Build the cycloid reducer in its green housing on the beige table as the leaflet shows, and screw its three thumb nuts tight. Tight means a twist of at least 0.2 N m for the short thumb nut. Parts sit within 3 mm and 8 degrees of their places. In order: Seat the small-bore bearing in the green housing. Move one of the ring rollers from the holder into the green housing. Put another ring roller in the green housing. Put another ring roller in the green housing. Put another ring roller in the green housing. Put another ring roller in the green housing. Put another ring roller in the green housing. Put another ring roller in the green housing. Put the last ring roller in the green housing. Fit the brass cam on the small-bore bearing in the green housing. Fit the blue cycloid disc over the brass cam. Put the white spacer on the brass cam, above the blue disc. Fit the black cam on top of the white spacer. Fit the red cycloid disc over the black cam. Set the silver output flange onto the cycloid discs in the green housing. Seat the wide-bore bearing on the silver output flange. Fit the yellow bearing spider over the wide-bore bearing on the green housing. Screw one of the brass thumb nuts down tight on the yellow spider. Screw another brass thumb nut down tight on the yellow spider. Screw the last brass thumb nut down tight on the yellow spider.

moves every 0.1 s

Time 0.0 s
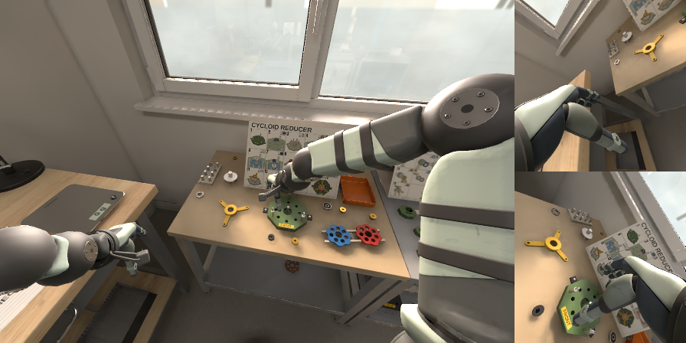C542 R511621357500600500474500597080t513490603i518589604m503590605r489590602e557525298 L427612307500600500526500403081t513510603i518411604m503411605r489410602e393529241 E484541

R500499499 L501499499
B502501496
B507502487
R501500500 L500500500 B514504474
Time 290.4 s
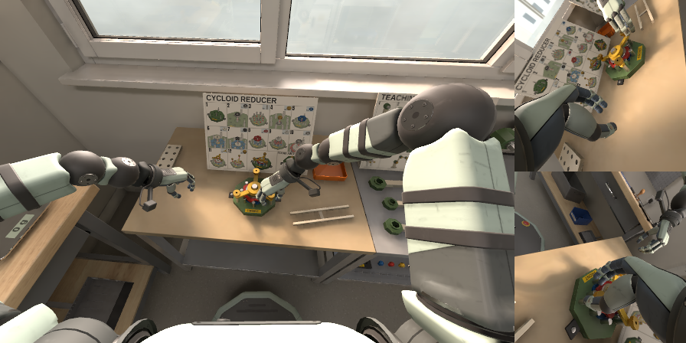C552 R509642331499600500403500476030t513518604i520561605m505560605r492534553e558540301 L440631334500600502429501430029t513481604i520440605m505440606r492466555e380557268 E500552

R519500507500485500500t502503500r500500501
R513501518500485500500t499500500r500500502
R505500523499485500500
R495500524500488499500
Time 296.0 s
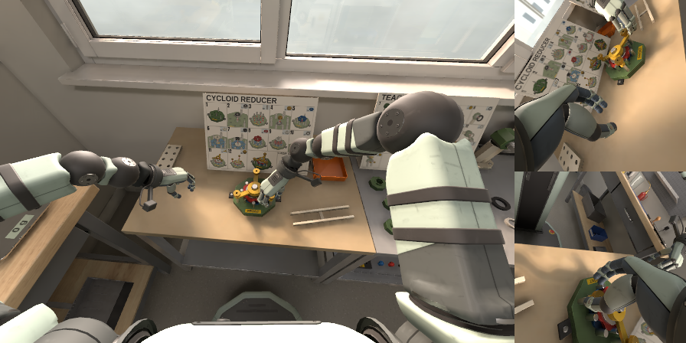C552 R510643331500600501413500451030t512517604i520560605m506560605r492534556e553544303 L440631334500600501429501430029t513481604i520440605m505440606r492466555e380557268 E500552

R518499505t504505500
R511500515t500501500
R504500520t498499500
R495500522
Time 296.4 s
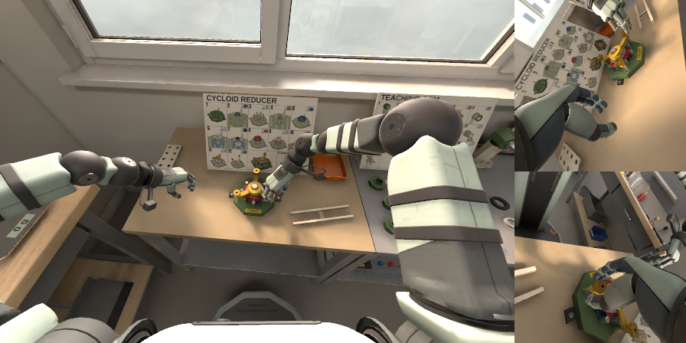C552 R513642337499600500413499450033t513519604i520561605m508569607r492534556e556547305 L440631335500600501429501430029t513481604i520440605m505440606r492466555e380557268 E500552

R489500522t499499500m498492499
R484501517m498489498
R483501509i498491499m499493498
R489500501i498493499m500499499
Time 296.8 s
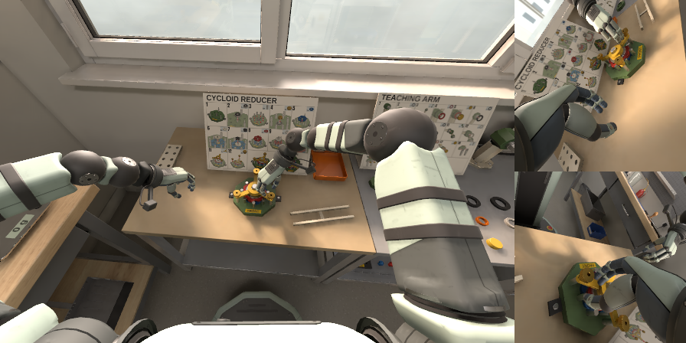C552 R506643342500600500413500451028t513519604i520560605m505558605r492534556e553552306 L440631334500600501429501430029t513481604i520440605m505440606r492466555e380556268 E500552

Ri500498500m500501500
R500498497i500501500m500502501
hold
hold
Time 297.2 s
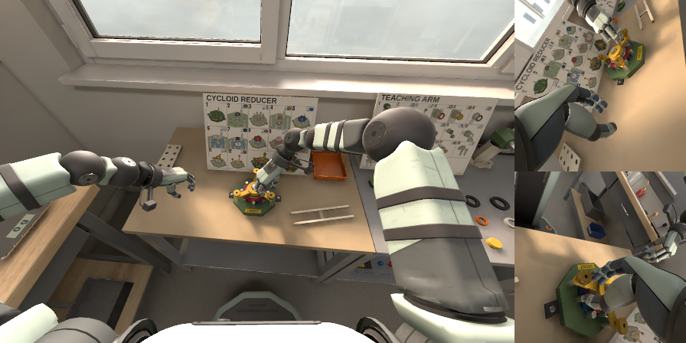C552 R506643342500600500413500451029t513519604i520560605m505560605r492534556e552552306 L440631334500600501429501430029t513481604i520440605m505440606r492466555e380557268 E500552

hold
R498500491
R495499483
R499499478
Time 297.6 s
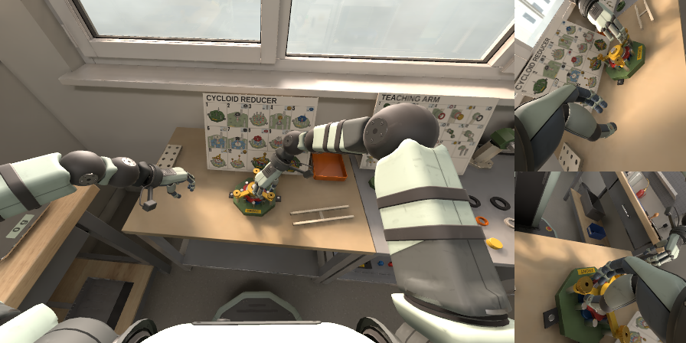C552 R504643338500600501413500451029t512518604i520560605m505560605r492534556e551550306 L440631334500600501429501430029t513481604i520440605m505440606r492466555e380557268 E500552

R506499477
R514500478499499500500e509489495
R520500482t509506500
R520499492t510510500
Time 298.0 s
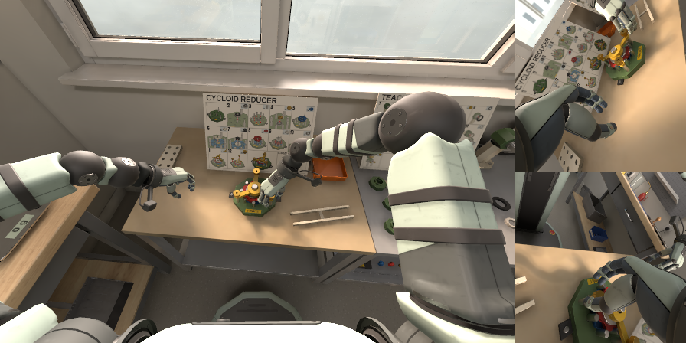C552 R510643331500600500413500450030t512517604i520560605m505560605r492534556e554544303 L440631334500600501429501430029t513481604i520440605m505440606r492466555e380557268 E500552

R517499506t504505500
R511500516t500501500
R503500521t498499500
R494500523
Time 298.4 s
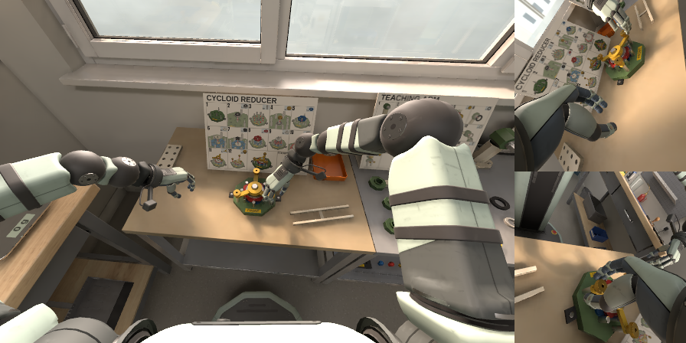C552 R513642337500600499414499449033t513519604i520561605m507570607r492534556e556547305 L440631335500600501429501430029t513481604i520440605m505440606r492466555e380557268 E500552

R488500522m498492498
R484501516m498488497
R483501506i498491500
R485500492i499493500m500499500
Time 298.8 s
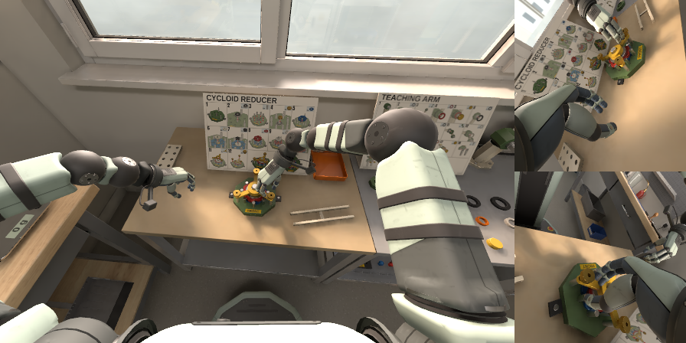C552 R506643341500600499413500450028t513519604i520560605m505558604r492534556e553552306 L440631334500600501429501430029t513481604i520440605m505440606r492466555e380556267 E500552

R490498481i500498500m501502501
R499498476i500501500
R508499477
R516500480t505503500i500501500
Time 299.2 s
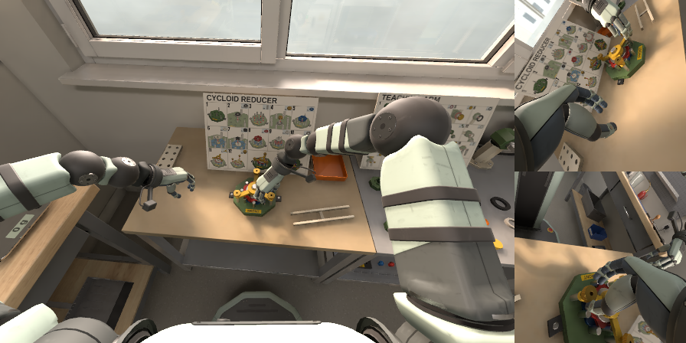C552 R507643333500600501413500450036t504511604i520560605m506560605r492534556e552546304 L440631334500600501429501430029t513481604i520440605m505440606r492466555e380557267 E500552

R520500484t510507500
R520499494t509510500
R517499507t503504500
R509500517t499500500
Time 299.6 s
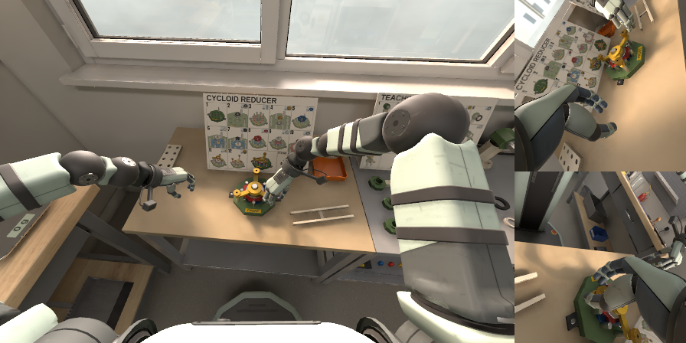C552 R514643334500600500413500450028t514520604i520560605m506561605r492534556e555545304 L440631334500600501429501430029t513481604i520440605m505440606r492466555e380557268 E500552

R501500522
R492500523
R487501521m498490498
R483500515m498488498
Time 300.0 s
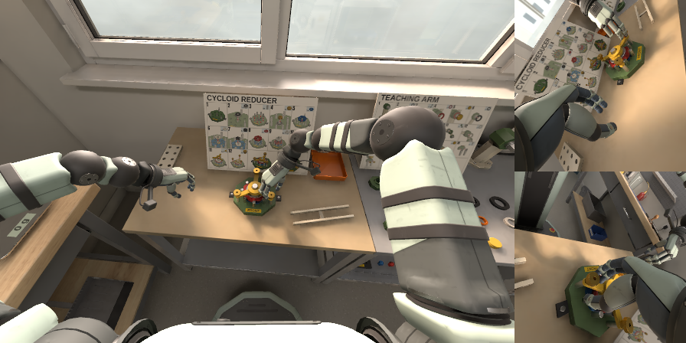C552 R510643342500600500414500450032t513519604i521566606m506561605r492534556e555551307 L440631335500600501429501430029t513481604i520440605m505440606r492466555e380557269 E500552

R483500504i498491499m499495499
R486500489m499500500
R492499480i500499500m500502500
R502498476
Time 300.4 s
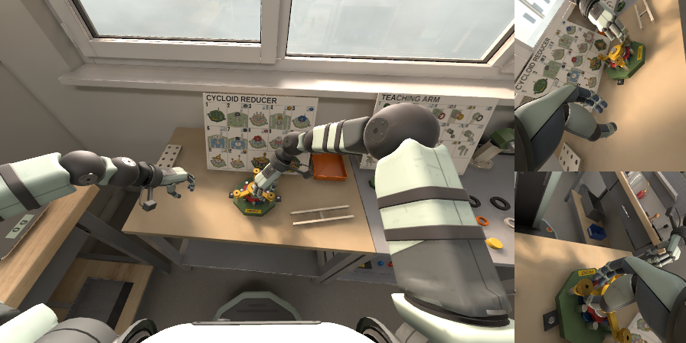C552 R504643337500600500413500450030t510517604i520559605m505559605r492534556e551550306 L440631334500600501429501430029t513481604i520440605m505440606r492466555e380557268 E500552

R510499477
R517500480t506503500i500501500
R520499486t510508500
R519499498t507509500
